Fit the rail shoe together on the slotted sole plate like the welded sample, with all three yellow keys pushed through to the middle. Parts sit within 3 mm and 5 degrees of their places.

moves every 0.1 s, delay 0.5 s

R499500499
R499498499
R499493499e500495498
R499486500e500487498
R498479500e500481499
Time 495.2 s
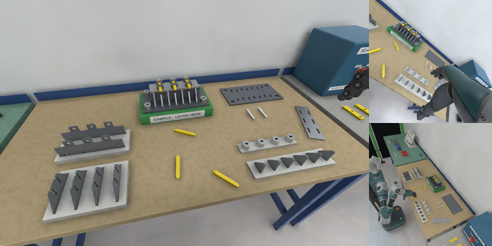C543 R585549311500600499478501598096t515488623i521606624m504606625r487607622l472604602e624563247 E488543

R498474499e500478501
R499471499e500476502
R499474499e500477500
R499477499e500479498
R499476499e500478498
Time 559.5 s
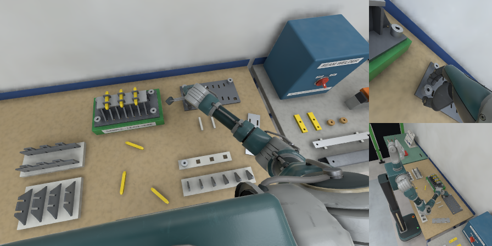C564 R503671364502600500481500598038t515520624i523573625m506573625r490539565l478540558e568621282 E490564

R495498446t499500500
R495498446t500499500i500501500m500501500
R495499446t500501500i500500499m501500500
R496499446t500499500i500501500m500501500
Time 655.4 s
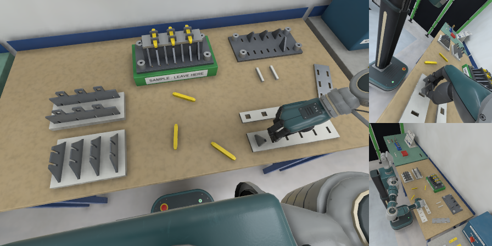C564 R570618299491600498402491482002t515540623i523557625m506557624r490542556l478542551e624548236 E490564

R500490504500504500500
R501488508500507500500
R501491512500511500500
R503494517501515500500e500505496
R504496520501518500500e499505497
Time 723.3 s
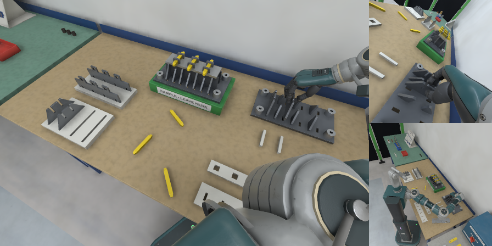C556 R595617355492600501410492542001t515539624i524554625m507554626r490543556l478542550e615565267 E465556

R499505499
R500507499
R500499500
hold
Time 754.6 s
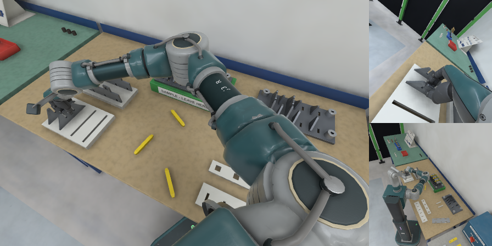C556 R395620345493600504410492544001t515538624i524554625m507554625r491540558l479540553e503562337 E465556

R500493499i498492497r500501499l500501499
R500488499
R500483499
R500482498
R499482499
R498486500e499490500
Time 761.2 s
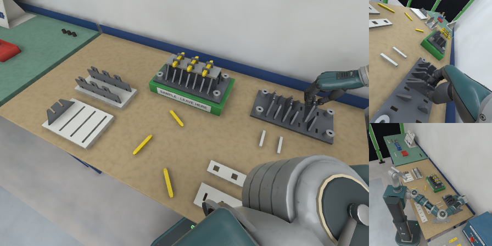C556 R608616349494600503408494540001t515539624i524555625m507554625r490543556l478542551e614569262 E465556

hold
R498498501
hold
hold
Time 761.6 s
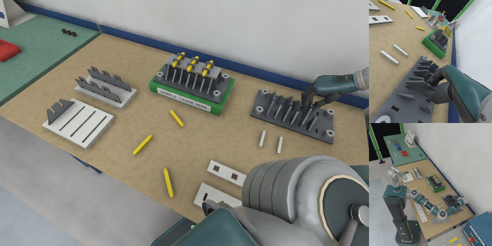C556 R608617349494600503408494540001t515539624i524555625m507554625r490543556l478542551e614569262 E465556

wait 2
R499501499
R500503499500500501500
R500504499
R500504499
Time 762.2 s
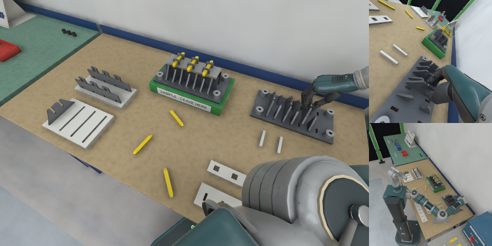C556 R608617349494600503408494540001t515539624i524555625m507554625r490543556l478542551e614569263 E465556

R499504499
R499503499501500500500
R499503500
R499504500
R499504500
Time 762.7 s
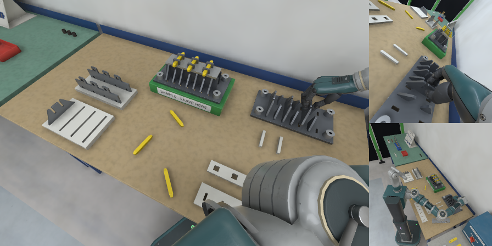C556 R608619349493600503408493540001t515539624i524555625m507554625r490543556l478542551e614570263 E465556

R499504499
R499504499t500518493i499493498
R499504499
hold
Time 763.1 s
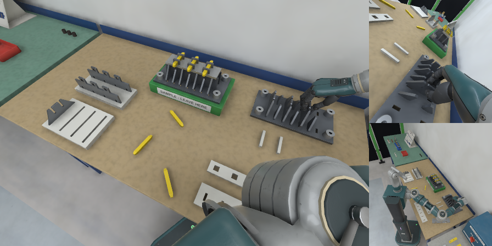C556 R608621349493600504408492540001t515539624i524555625m507554625r490543556l478542551e614571263 E465556

hold
R499499500
hold
hold
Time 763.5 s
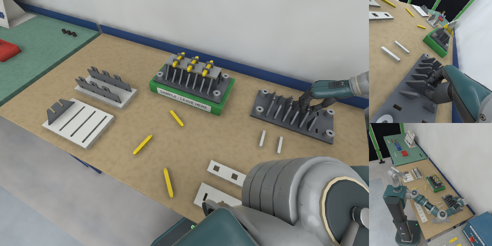C556 R608623349493600504409492540001t515539624i524555625m507554625r490543556l478542551e614571263 E465556

hold
hold
hold
hold
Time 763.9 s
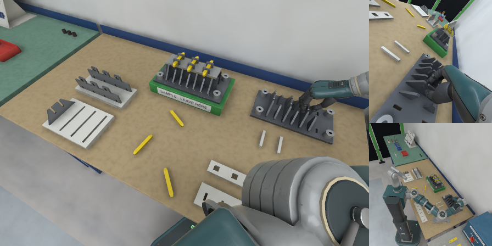C556 R608623349493600504408492540001t515539624i524555626m507554626r490543556l478542551e614571263 E465556

hold
Rt500517493m499491496
Rt500508497i499496498m499496498
Rt500499500i500501500m499500500
Rm500501500
Rt500499500i500502500m501502500
Rt500499500i500502500m501502500
Rt500497500i500504500m500503500
Rt500494500i500506500m500506500r500500503l500499501
Rt500495500m499505500r500499504l501498505
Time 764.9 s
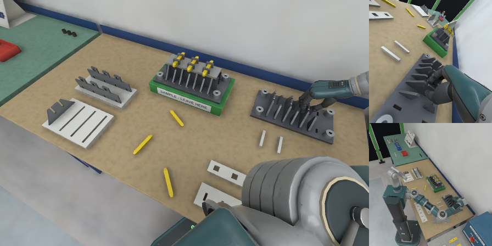C556 R608623349493600504408492540004t515537624i524556626m506555626r490543556l478542551e614571263 E465556

Rt500498500r500496505l500498503
Rr500498505l501498505
R498496500i499500500r500500504l500499504
R498492500m500500499r500501503
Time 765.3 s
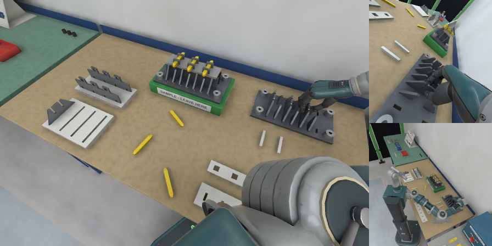C556 R608623349493600504408492540011t515534624i524560625m507559626r490543557l478542551e614571263 E465556

R498484500r500500502l500500502
R497477500r500500502l501500502
R487474500r500500502
R472477500r500500501
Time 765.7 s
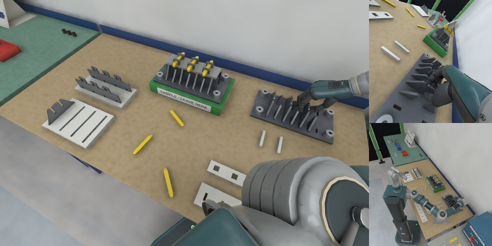C556 R608622349493600504408492540016t515531624i524563625m506562626r490540563l479539557e614571263 E465556

R457483501
R447488502
R443492502500500501500
R441493501
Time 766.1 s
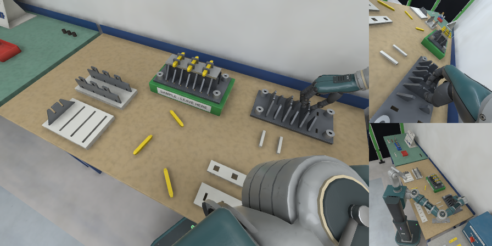C556 R607614349493600504408492540016t515531624i523563625m506562625r490541566l479539559e615569262 E465556

R441493501e500500507
R441493501e500499510
R441493502e500497515
R440493502e500494519
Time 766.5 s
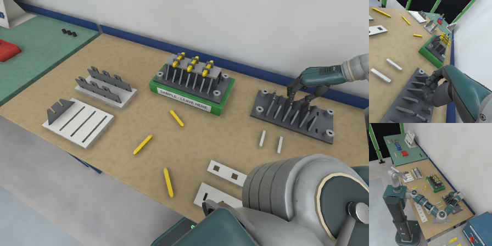C556 R588609350494600504408493540016t515532624i523563625m506562625r490541566l479539560e615567260 E465556

R440493501500501501500e499494522
R441493501
R441493501
R441494501501500501500
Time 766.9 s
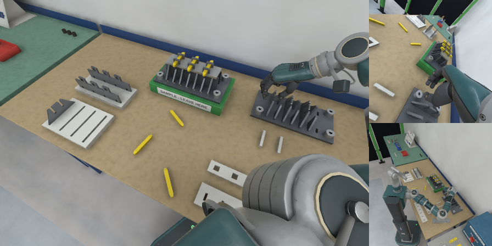C556 R565606350494600503408493540016t515532624i523563625m506562625r490541566l479539560e615566264 E465556

R440495501
R440495500500500501500e488490543
R440496500e485490545
R440496500500500501500m500501500e481490546
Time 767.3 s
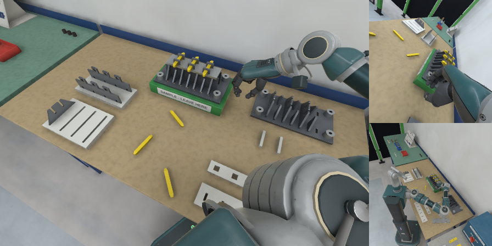C556 R541603350494600503409493541016t515532624i523563625m506562625r490541566l479539560e614562275 E465556

R440497500
R440497499500500501500
R441499499
R441499499500500502500
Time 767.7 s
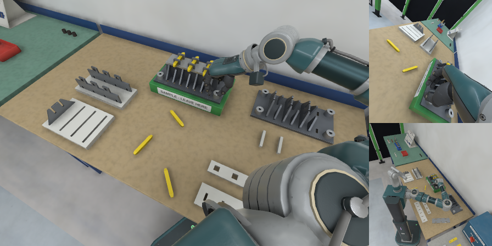C556 R518601350494600503409493541016t515532624i523563625m506562625r490541566l479539560e610557292 E465556

R441500498
R441499498t500499500
R441500498e450489537
R442501499e447490533
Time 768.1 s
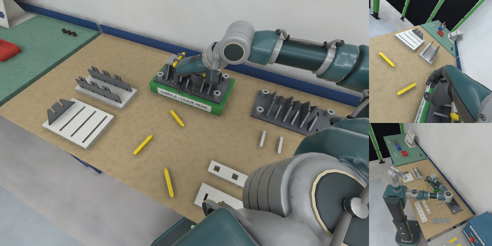C556 R495600350494600503409493541016t515532624i523563625m506563625r490541566l479539560e597552313 E465556

R442502499500501501500e448492528
R442504498i500501500e446496524
R442504499e444499520
R443504499e443500516
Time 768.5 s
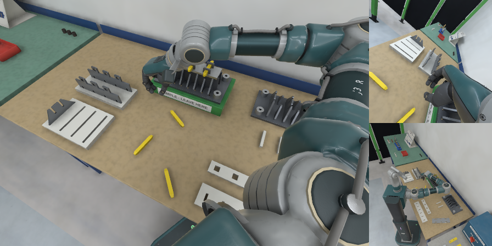C556 R471601350493600503409492541017t515531624i523563625m506563625r490541566l479539560e578547329 E465556

R443505499e444501512
R443505499t500499500m500501500e444503508
R443505499e444505504
R443505499500501501500e445506500
